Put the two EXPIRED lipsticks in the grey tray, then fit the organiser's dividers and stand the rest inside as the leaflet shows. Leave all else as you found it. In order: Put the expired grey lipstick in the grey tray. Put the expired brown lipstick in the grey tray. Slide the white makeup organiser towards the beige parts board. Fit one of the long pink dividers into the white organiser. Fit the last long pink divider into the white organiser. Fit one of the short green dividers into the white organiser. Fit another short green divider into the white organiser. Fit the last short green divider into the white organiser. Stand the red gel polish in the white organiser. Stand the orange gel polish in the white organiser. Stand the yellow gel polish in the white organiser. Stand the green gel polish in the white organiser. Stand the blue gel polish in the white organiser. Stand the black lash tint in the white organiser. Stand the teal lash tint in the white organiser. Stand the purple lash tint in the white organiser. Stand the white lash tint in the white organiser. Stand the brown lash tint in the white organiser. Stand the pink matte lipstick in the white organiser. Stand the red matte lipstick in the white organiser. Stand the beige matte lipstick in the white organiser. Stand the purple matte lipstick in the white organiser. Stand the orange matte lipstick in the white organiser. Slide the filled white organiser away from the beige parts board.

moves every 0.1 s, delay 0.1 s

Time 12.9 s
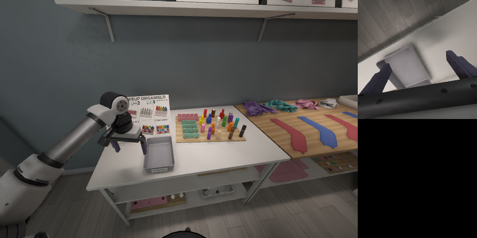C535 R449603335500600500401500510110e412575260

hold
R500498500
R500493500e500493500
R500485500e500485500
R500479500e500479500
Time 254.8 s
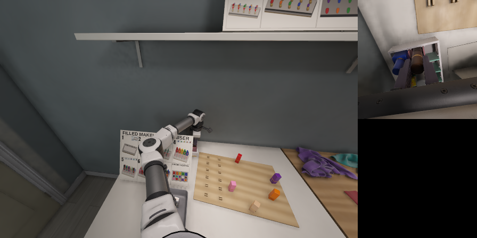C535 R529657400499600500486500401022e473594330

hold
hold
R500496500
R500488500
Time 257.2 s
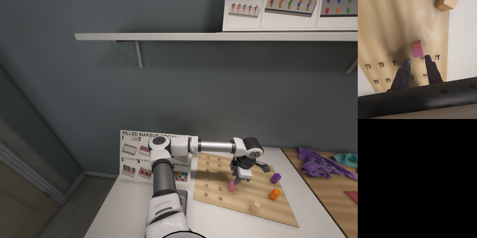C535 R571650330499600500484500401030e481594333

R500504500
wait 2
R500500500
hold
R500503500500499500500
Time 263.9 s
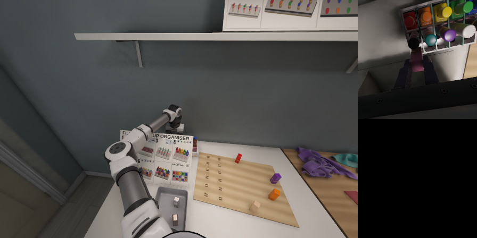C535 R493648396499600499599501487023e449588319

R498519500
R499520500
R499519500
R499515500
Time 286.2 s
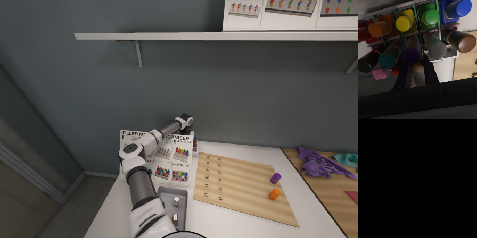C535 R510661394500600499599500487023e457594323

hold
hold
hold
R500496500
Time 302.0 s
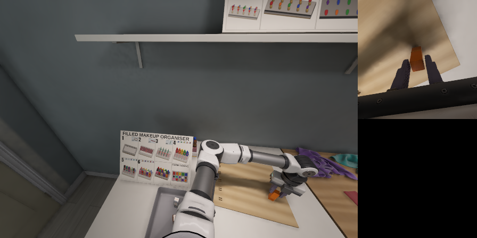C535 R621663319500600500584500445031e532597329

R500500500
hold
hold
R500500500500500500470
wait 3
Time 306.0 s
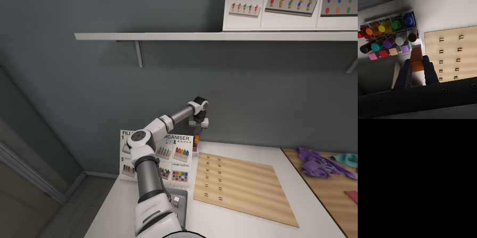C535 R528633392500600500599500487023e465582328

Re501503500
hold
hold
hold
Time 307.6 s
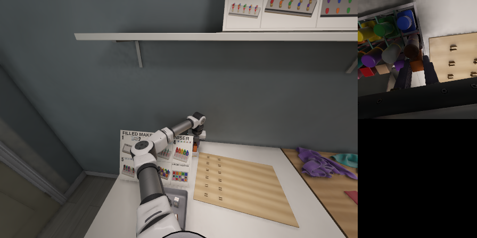C535 R528658392499600499599501487023e466595328

hold
R500501500
hold
hold
R500500500500500499515
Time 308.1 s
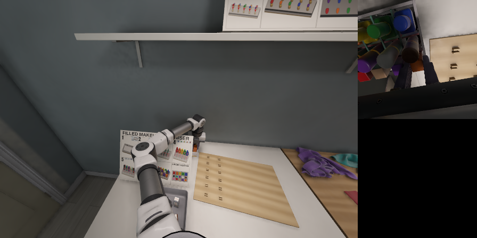C535 R528661392499600500599500487023e466596327

R500500500500500499505
R500500500500500500500
hold
R500496500
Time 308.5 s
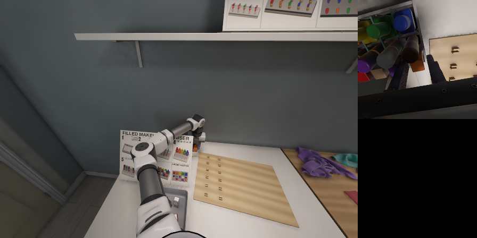C535 R528661392500600500599500487031e466597327

R500489500
R500481500
R500475500
R500475500500503500500
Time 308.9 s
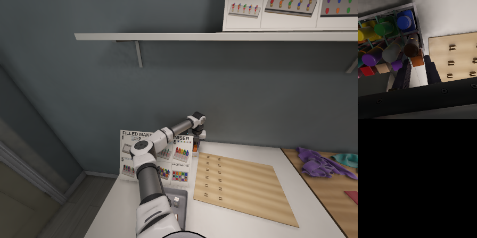C535 R528655392500600500599500487028e466594328

R501479500500509500500
R502485501500514500500
R503490503500517500500
R504494503500518500500
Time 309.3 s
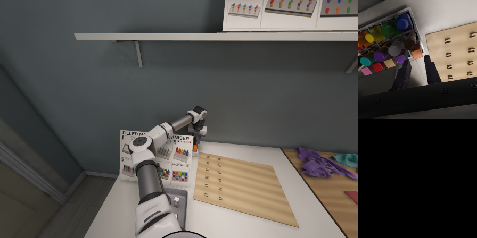C535 R529647392500600500596500472028e466589328

R505496504500518500500
R505497504500518500500
R505498504500518500500
R506499505500518500500
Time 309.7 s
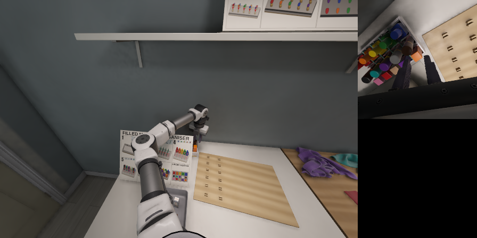C535 R531645394500600500585500447028e468587329

R506499505500517500500
R506500505500517500500
R506500505500518500500
R506500504500518500500
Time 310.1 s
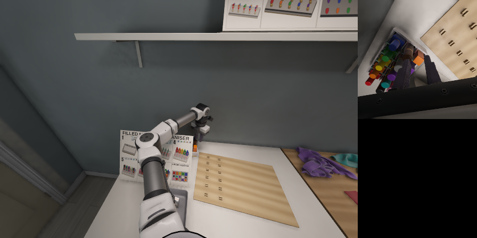C535 R533645396500600500567500426028e471587331

R506501504500518500500
R505501505500518500500
R506501505500518500500
R505502505501517500500e508504503
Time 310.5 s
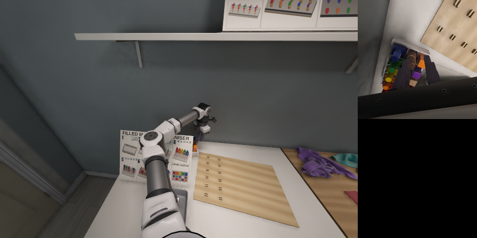C535 R536645398500600499545500410028e475586332

R505504504501517500500
R505505503500518499500
R504505503500518500500
R503506503500518500500
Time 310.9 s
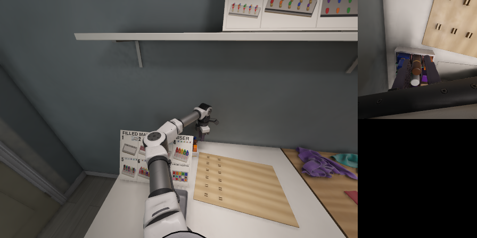C535 R538647400500600500519500402028e478587333

R502507502500518500500
R501510501500516500500
R500514500500514500500
R500518500500510500500
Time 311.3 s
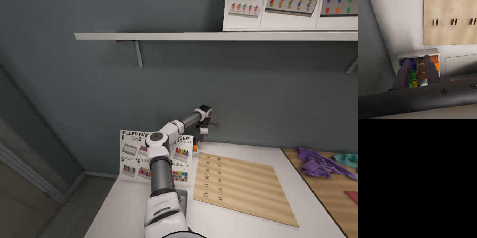C535 R539651400500600500494500400028e480588333

R500521500
R500517500500501500500
R500509500
R500504500
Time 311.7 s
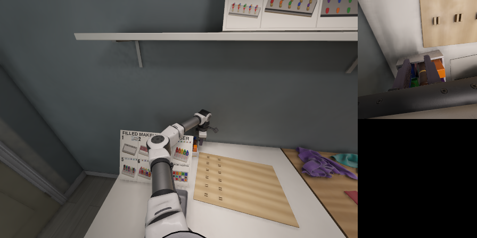C535 R538658400500600499487499401028e480592333

hold
hold
hold
Re499494500
R501500500e501482502
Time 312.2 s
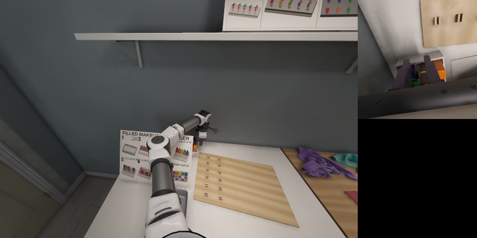C535 R538659400500600500487500401028e480593333

Re503473503
Re504468503
R500499500
Re509470501
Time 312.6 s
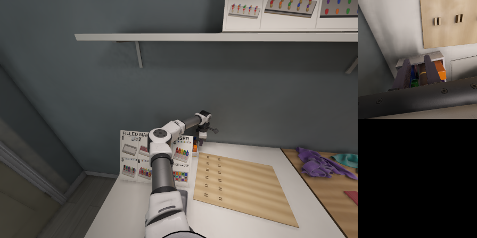C535 R539659400500600500487499401028e481583334

R501499500e512464500
R501498501e515469500
Re514474499
Re516475498
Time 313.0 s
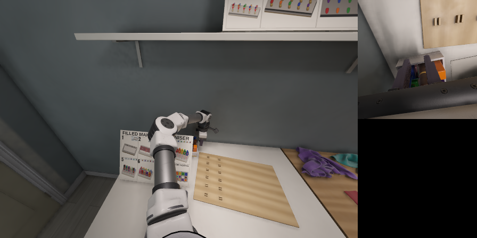C535 R539659400500600499487499401028e486570334

Re518475498
R500497501501500500500
R500500499
R500500500
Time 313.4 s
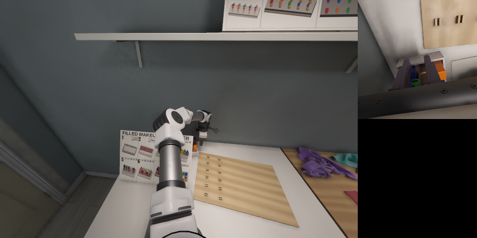C535 R538659401500600500487500401028e491563334

hold
R500500500500500500540
R499505500500500500540
R498514500500501500540e495514502
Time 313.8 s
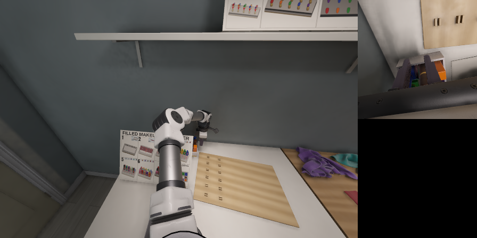C535 R538659400500600500487500401028e491562333

R498520500500501500540e495519503
R498521500500500500529
R499517500
R498511500
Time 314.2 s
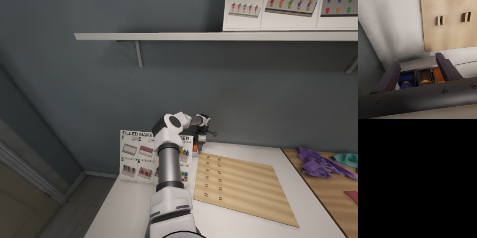C535 R538667400500600500486500401072e490569334

R496506501e495508500
R494503501e492508500
R493501501e493505500
R493500501
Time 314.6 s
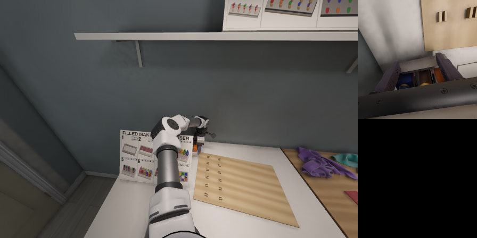C535 R536669400500600500486500401072e489572335

R486500502
R478500503500500501500
R472500504
R472500504
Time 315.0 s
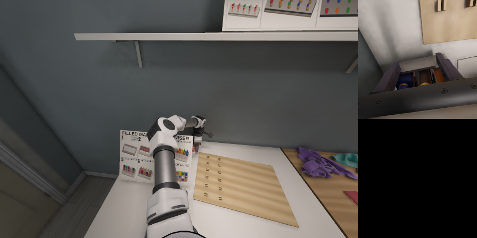C535 R531669401500600500486500401072e485573334

R471500505
R471500504
R470500504
R470500504
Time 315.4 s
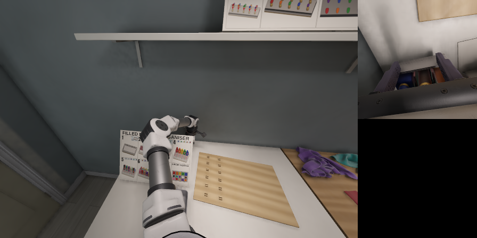C535 R520669403500600500486500401072e479573333

R471500505
R471500505
R471500504
R470500504
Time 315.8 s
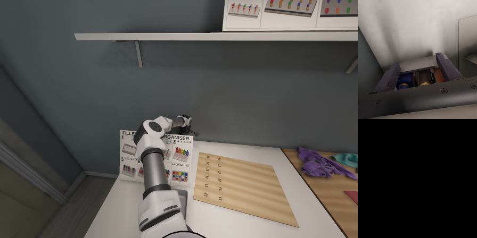C535 R509669405500600500486500401072e473573331

R470500504
R470500504
R470500504
R470500504
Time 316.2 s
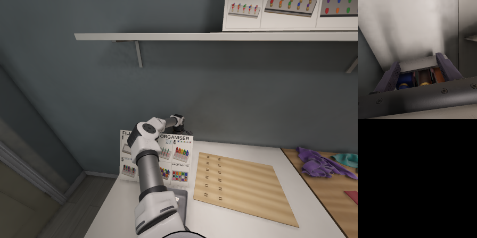C535 R497669406500600500486500401072e468574329

R473500504
R476500504
R482500503
R489500502
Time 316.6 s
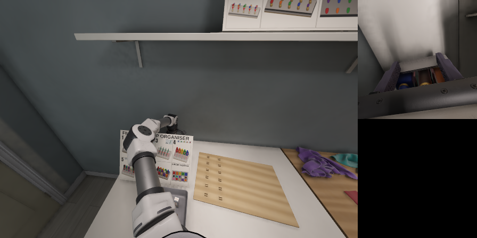C535 R488669407500600499486499401072e465576328

R494500501
hold
hold
R502498499500499501538
R509494499
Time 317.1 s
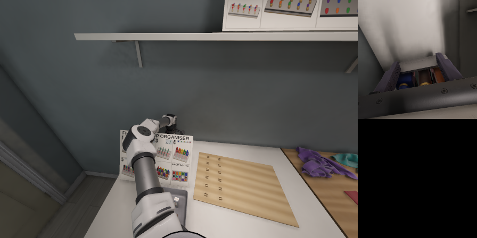C535 R487669408500600499486499401072e464576328

R512481499
R509467499
R504455499e499470495
R501450499
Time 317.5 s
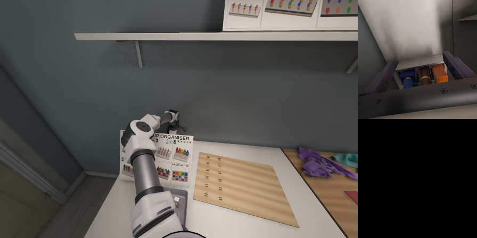C535 R490659407499600500487500401105e464570327

R499448499500501500500
R497448499
R492448500
R487450500
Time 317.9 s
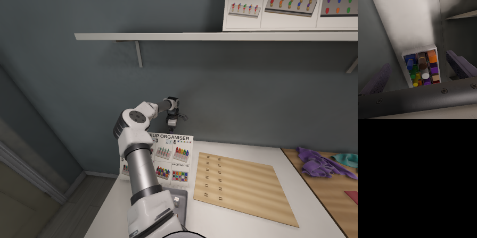C535 R490636407499600500486500401110e463557324

R483452499e492487491
R484456499
R488466500
R493476500
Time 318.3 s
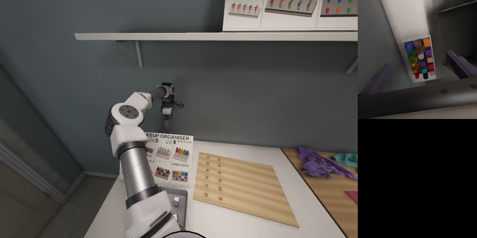C535 R483616407499600500487500401110e461550320

R496487500
R498495500
R499499500
hold
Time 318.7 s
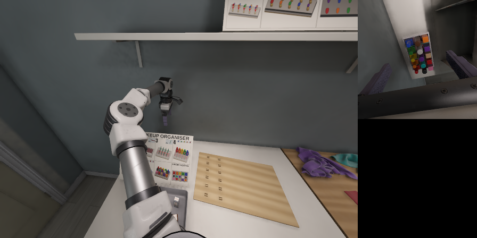C535 R481611407499600500487500401110e461548319

hold
hold
hold
hold
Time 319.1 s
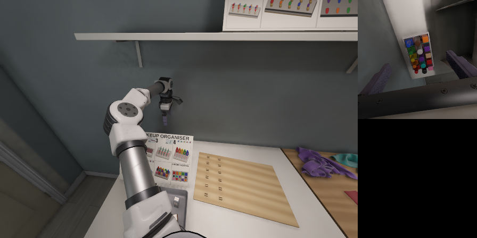C535 R481611407499600500487500401110e461548319

hold
hold
hold
hold
